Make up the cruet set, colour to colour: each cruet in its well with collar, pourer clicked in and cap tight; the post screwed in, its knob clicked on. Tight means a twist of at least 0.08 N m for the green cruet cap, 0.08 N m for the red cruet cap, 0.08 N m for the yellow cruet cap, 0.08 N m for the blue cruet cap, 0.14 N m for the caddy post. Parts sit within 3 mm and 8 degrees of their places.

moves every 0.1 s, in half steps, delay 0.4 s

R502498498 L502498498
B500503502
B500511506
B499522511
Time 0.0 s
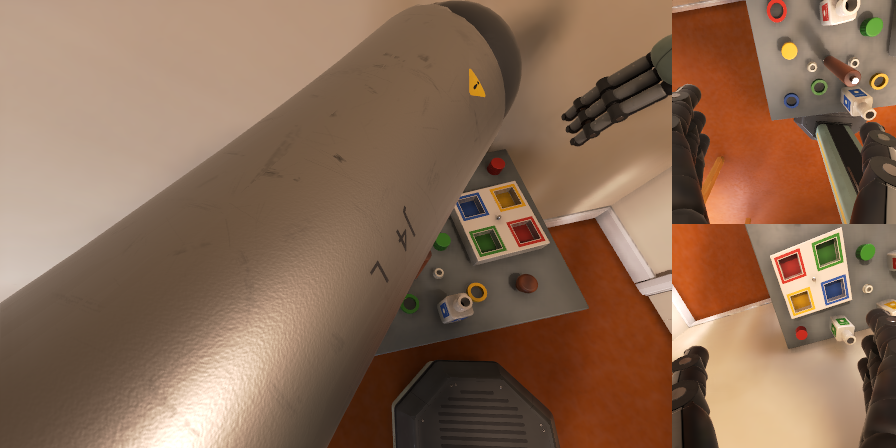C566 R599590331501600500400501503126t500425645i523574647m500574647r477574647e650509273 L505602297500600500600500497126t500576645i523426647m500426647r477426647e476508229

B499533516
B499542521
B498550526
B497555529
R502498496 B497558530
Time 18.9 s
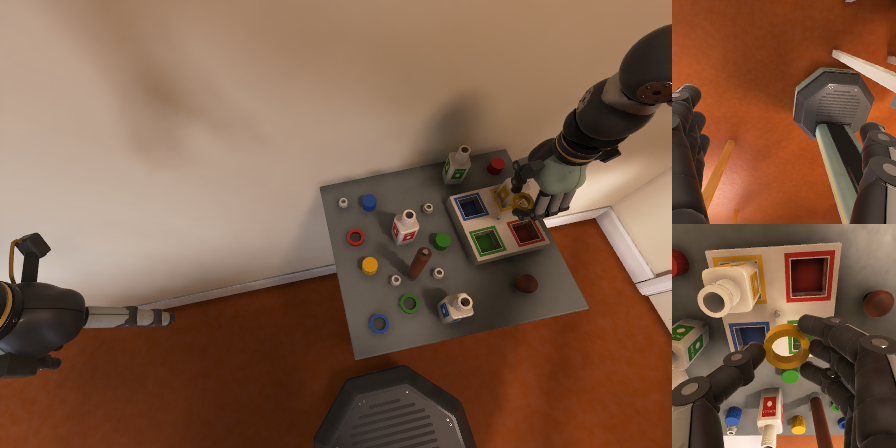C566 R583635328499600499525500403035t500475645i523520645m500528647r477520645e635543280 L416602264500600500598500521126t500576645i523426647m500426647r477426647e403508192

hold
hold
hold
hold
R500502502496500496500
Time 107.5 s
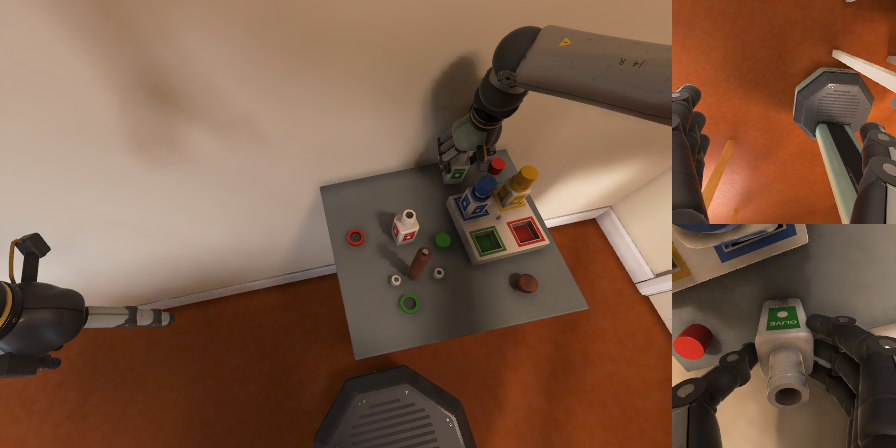C566 R562654362500600509400500500040t500472645i523526646m500529647r477525646e601553298 L416602264500600500598499521126t500576645i523426647m500426647r477426647e403508192

R459430451
R445462426
R442486410498500500500
R461498396498498500500
R485500393498494500500e537490485
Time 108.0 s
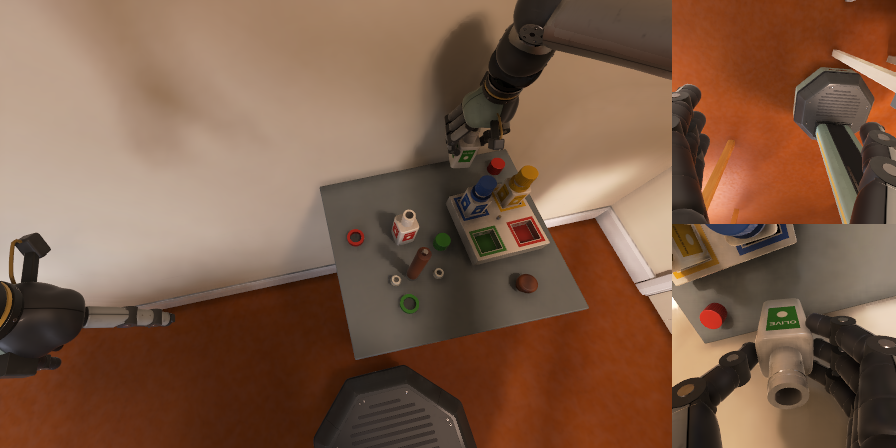C566 R560633360499600509400499500039t500472645i523526646m500529647r477525646e603541295 L416602264500600500598500521126t500576645i523426647m500426647r477426647e403508191

R523502396500484500500
R556504404500478500500
R581506422498478500500
R592512436498478500500
R579530457498484500500e576520461
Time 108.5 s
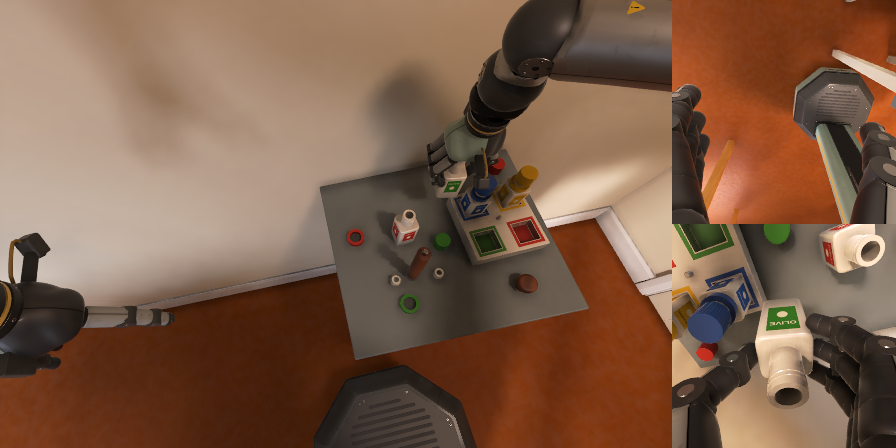C566 R549629336500600509400500498039t500472645i523526646m500529647r477525646e610537291 L415602264501600500598499521126t500576645i523426647m500426647r477426647e403508192

R560550472498492500500
R533552488
R512544495
R502524498
R500506496
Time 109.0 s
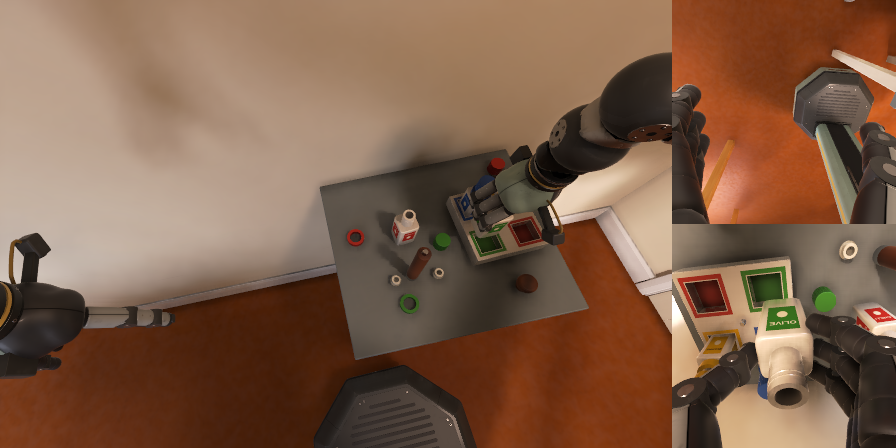C566 R568633316498600509402500479039t500472645i523526646m500529647r477525646e633540281 L416602264500600500598499521126t500576645i523426647m500426647r477426647e403508192

hold
hold
hold
hold
R502500500
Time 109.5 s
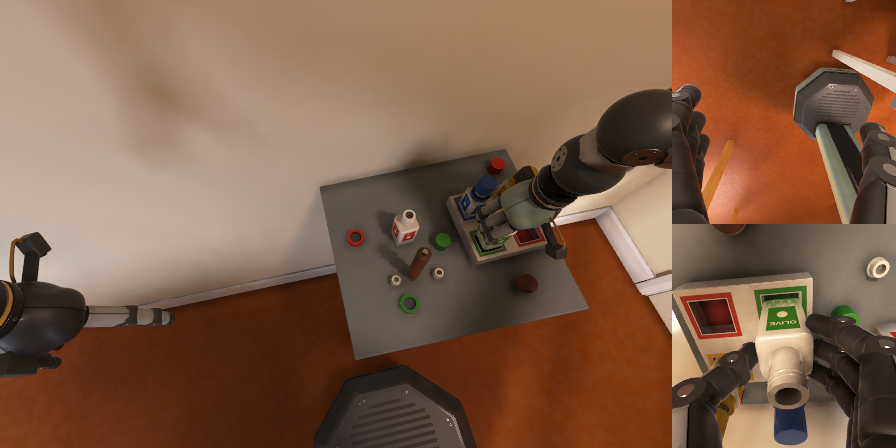C566 R572642315498600508403500478039t500472645i523526646m500529647r477525646e636545280 L416602264500600500598500521126t500576645i523426647m500426647r477426647e403508192

R504504502498498504500
R504506502496498504500
R504508498
R502508498
R500508498
R500508498
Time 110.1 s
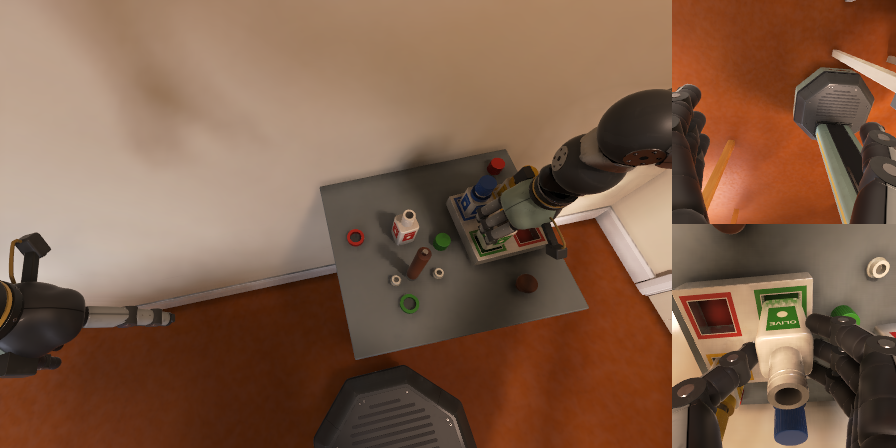C566 R572643315497600508403498477039t500472645i523526646m500529647r477525646e637545279 L416602264500600500598499521126t500576645i523426647m500426647r477426647e403508192

R500508498
R500508498
R500508498
R502508498
R502508498
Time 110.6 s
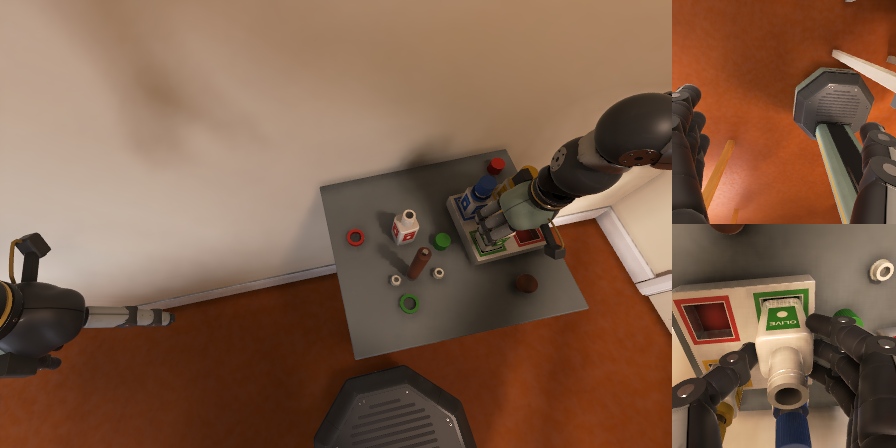C566 R573646315496600506403498477039t500472645i523526646m500529647r477525646e637547280 L416602264500600500598500521126t500576645i523426647m500426647r477426647e403508192

R500508498
R500508498
R500506498
R502502498t500507499i500496499r500497499
hold
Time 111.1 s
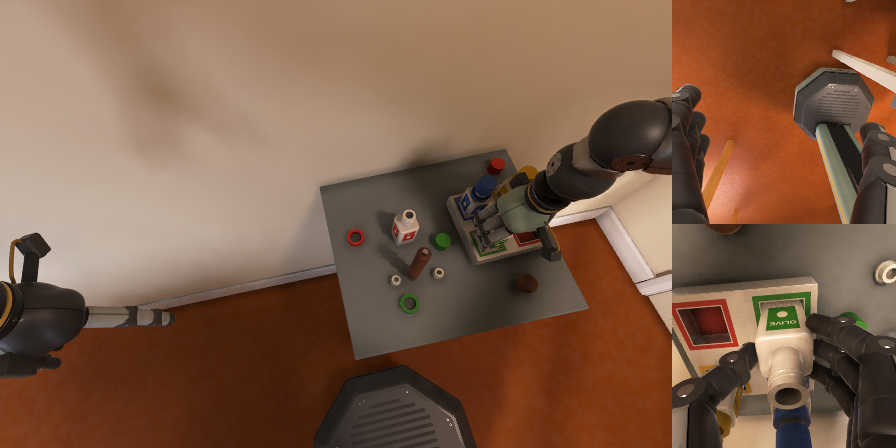C566 R573648315496600506403497477039t500472645i523526646m500529647r477525646e637548280 L416602264500600500598500521126t500576645i523426647m500426647r477426647e403508192

hold
R500500498500502500500t500506499i500497499m500495499r500498499
Rt500502500i500499500m500498500r500499500
R502500498500500500500t500500499i500501500m500501500r500501500
R502500498500498500500t500499500
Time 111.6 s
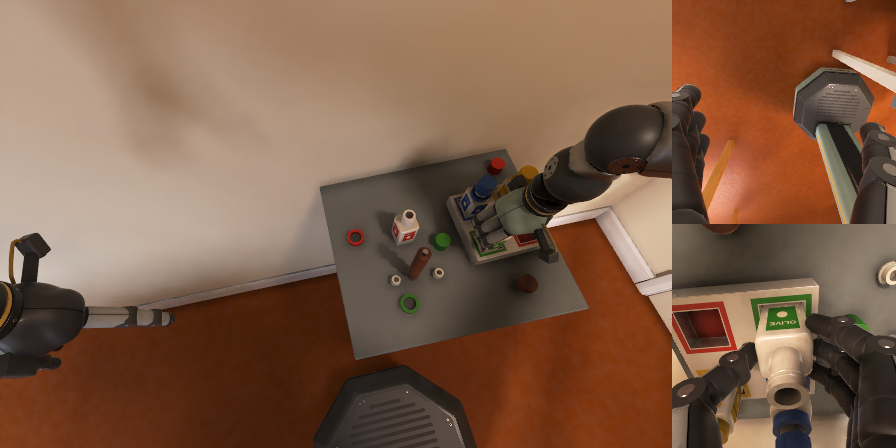C566 R573650315496600506403497477039t500471645i523526646m500529647r477525646e637549281 L416602264500600500598500521126t500576645i523426647m500426647r477426647e403508192

Ri500501500m500501500r500501500
R500496498500502500500t500499500i500501500m500501500r500502500
R500472498t500497500i500504500m500503500r500504500e500482496
R498442498500500500500t500493500i500507500m500506500r500509500e501472492
R485418493498494500500m500504499r500507500e495460492
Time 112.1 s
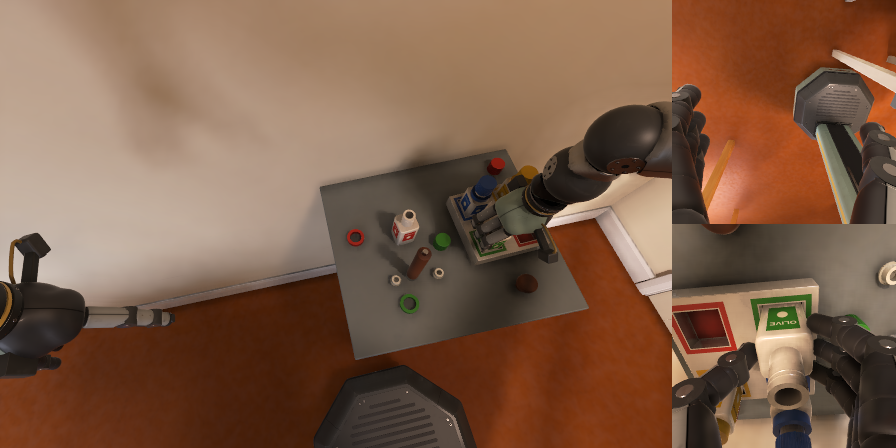C566 R573650315496600506403498477042t500470645i523527646m500530647r477526646e636549281 L416602264500600500598500521126t500576645i523426647m500426647r477426647e403508192

R467410484496486498500t500502500i500498500m500496499r500498500e478450501
R434428472496470496500t500503500i500499500m500498499r500499500e447454522
R405452462496454494500t500507499i500497500m500496500r500497500e418458538
R393466455496442494500t500502500m500499500e400450537
R393472455496438494500i500500501r500501500e394440527
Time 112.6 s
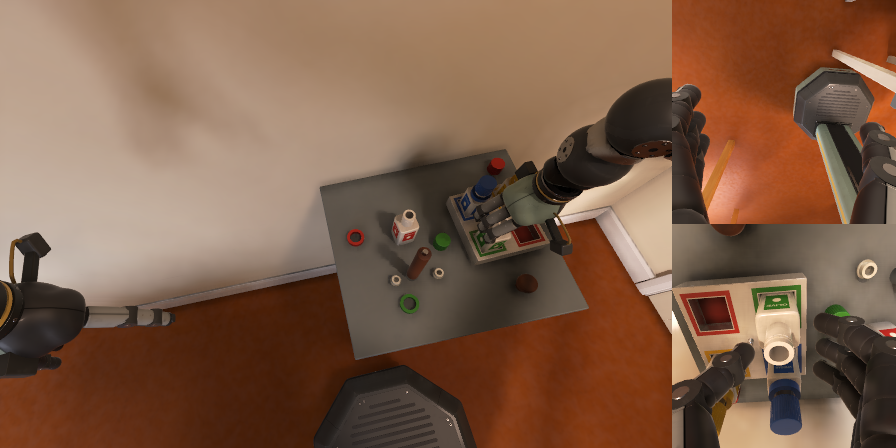C566 R570637314496600506403497475052t500465645i523533646m500535647r477533646e637543279 L416602264500600500598500521126t500576645i523426647m500426647r477426647e403508192

R401480457498444496500t500503500i500498500m500498500r500498500e399454521
R409490460498452498500t500501500i500499500m500499500r500499500e409478520
R432502471498466500500m500500501r500500501e433494517
R457512481500480502500t500504500i500497500m500498500r500498500e453502511
R481510489500492502500t500501500i500499500m500499500r500499500
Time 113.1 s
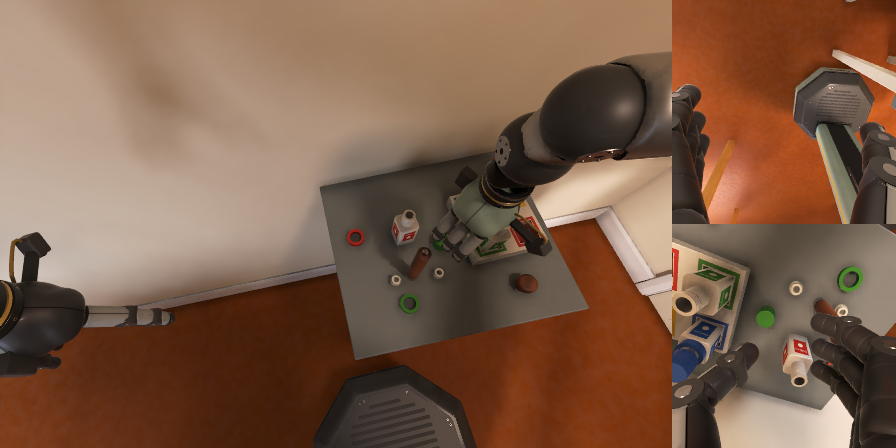C566 R545626304500600501425500433044t500469645i523531647m500531646r477530646e616529286 L415602264500600500598500521126t500576645i523426647m500426647r477426647e403508192

R498504496t500501500
Rt500499500i500499500m500498500r500499500
hold
R502498498
hold
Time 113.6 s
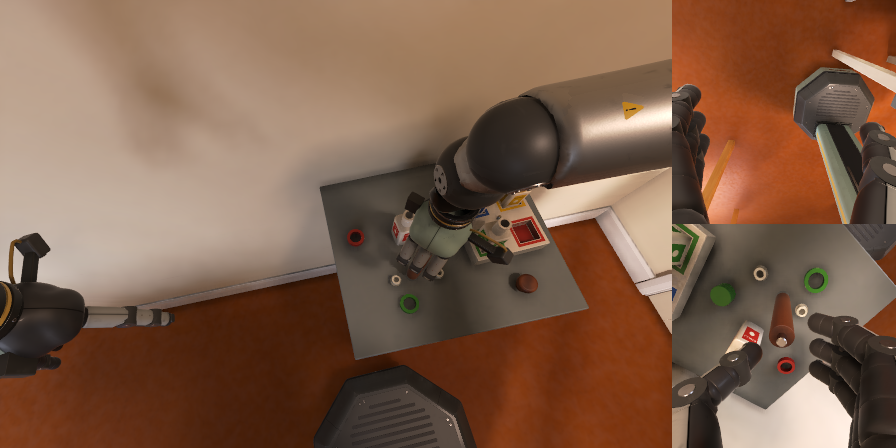C566 R531627298500600500442500418039t500472645i523528647m500529647r477529646e599526290 L415602264500600500598499521126t500576645i523426647m500426647r477426647e403508192

R502506500
R504520504
R506528504
R504532500
R502532498t500503500i500497500m500496500r500497500
R502530498t500507500i500493500m500493500r500493500
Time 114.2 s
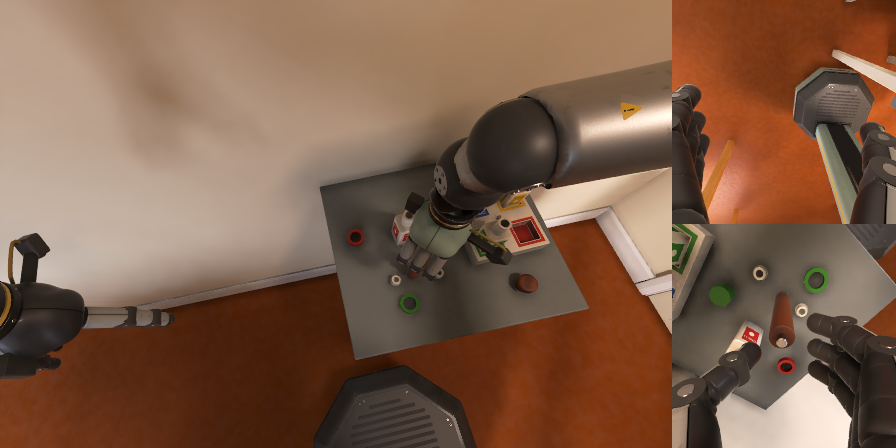C566 R531627299500600500442500418038t500471645i523527647m500527647r477528646e599527290 L415602264500600500598499521126t500576645i523426647m500426647r477426647e403508192

R504522498t500510500i500490500m500490500r500490500
R504510498500498500500t500512500i500488500m500489500r500489500
Rt500501500i500499500m500499500r500499500
Rt500504498i500499499m500498499r500499499
R502500500500502500500t500507496i500499498m500494497r500499498
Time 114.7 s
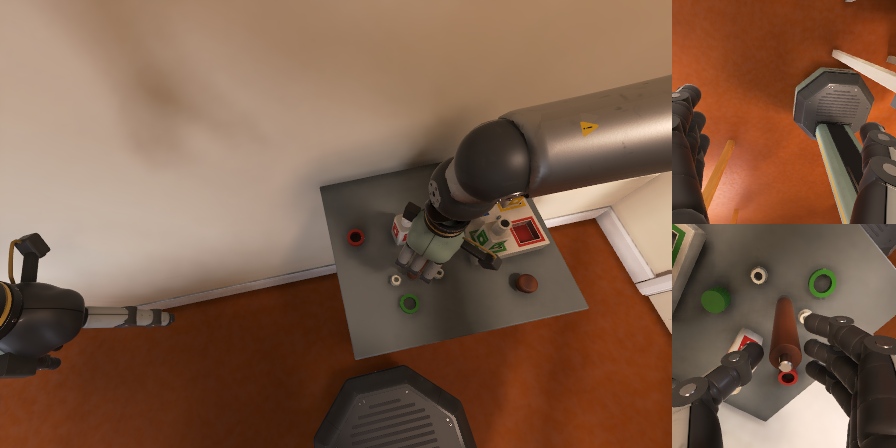C566 R531637299500600500442500418031t500475645i523524647m500523647r477524647e598532293 L415602264500600500598499521126t500576645i523426647m500426647r477426647e403508192

R502500500500500500500t500511495i500496498m500492497r500496498
R502498498t500510497
Ri500497499m500491497r500496499
Ri500498500m500490497r500498500
Ri500498500m500488497r500498500
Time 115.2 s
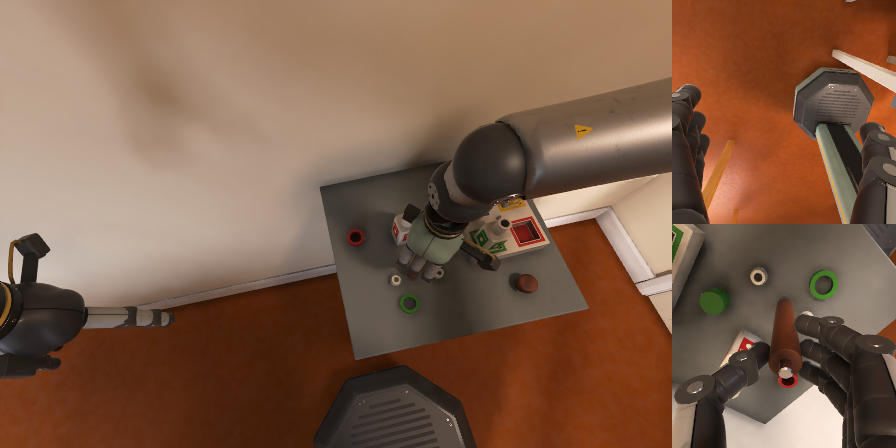C566 R531637299500600500442500418022t500481644i523517645m500520647r477518645e598533293 L415602264500600500598499521126t500576645i523426647m500426647r477426647e403508192

Ri500498500
R502498500500502502500m500487496r500498500
Rt500508497
R502498498500500500500
R502484498500498500500
R502458498
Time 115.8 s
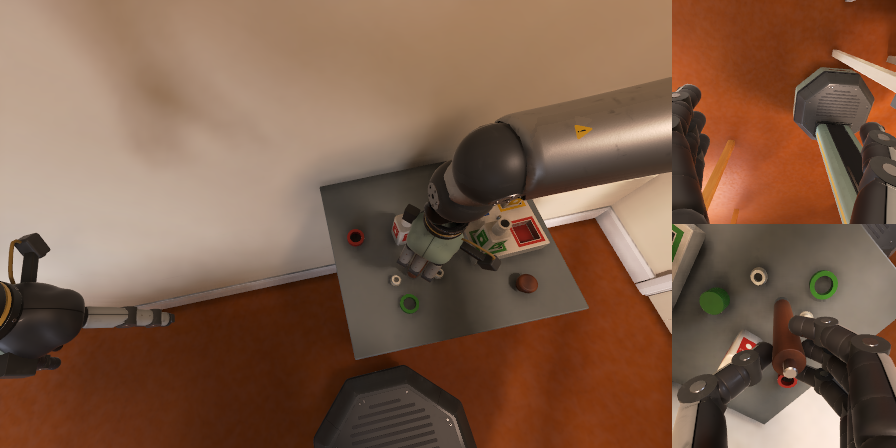C566 R531637299500600500443500418021t500483644i523513645m500522647r477514644e598533293 L415602264500600500598499521126t500576645i523426647m500426647r477426647e403508192

R516440493
R539438485e542462473
R565454478
R584480470
R592500468500502500500
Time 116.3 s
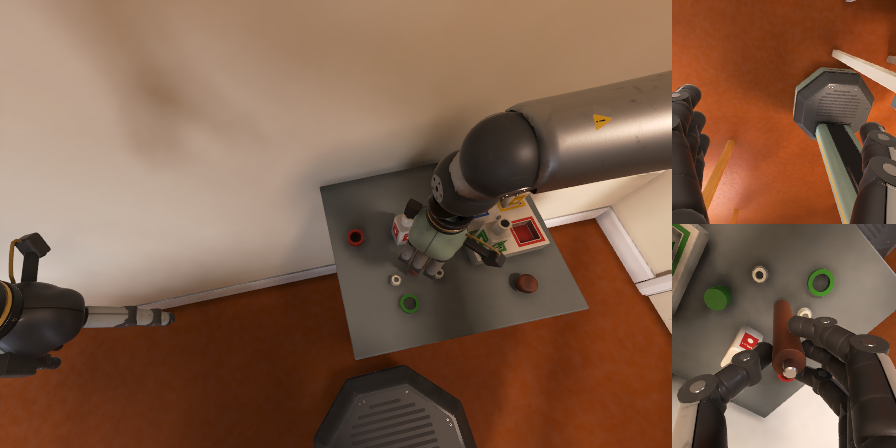C566 R531633299500600500443499418021t500483644i523512644m500521647r477512644e599531292 L415602264500600500598499521126t500576645i523426647m500426647r477426647e403508192

R594506470
R590514470500502498500e580518465
R582526470e570524467
R561536476e551532481
R531542488e520528499
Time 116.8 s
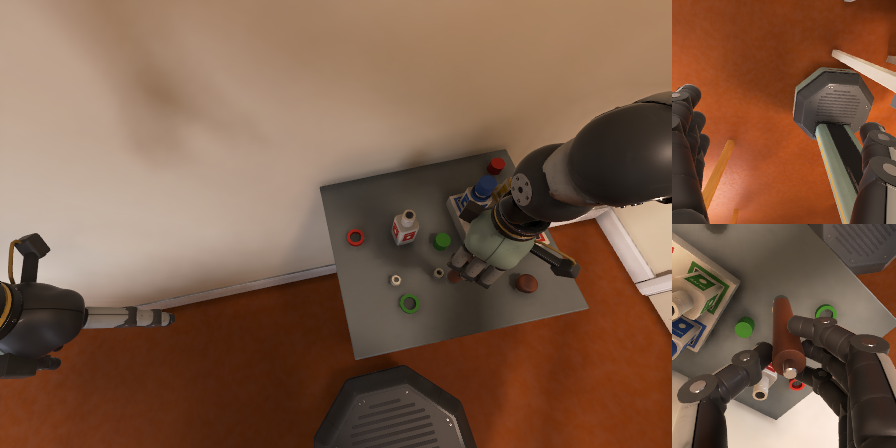C566 R551625292499600500442500418021t500483644i523512644m500521647r477512644e618527284 L416602264501600500598499521126t500576645i523426647m500426647r477426647e403508192

R510534497
R500514500t500508498i500499500m500486496
hold
hold
hold
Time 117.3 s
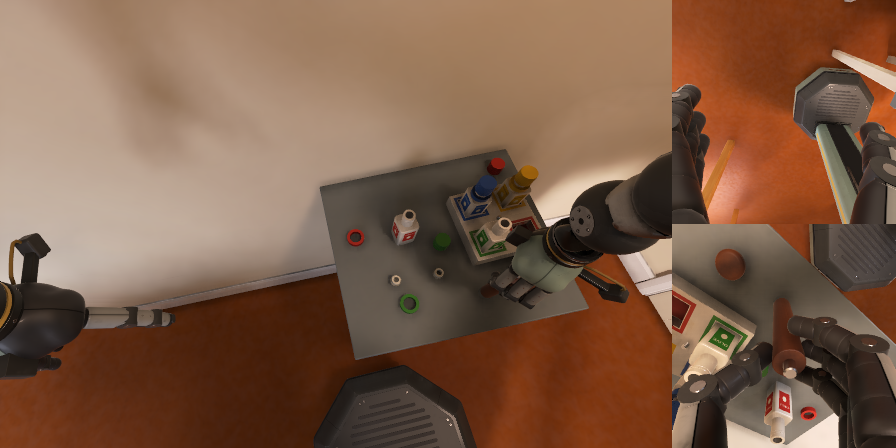C566 R567634287500600500442500419021t500483644i523512644m500521647r477512644e634534277 L416602264500600500598500521126t500576645i523426647m500426647r477426647e403508192

hold
hold
R500502500t500509497i500499500m500485495r500499500
R502504498
R502506498
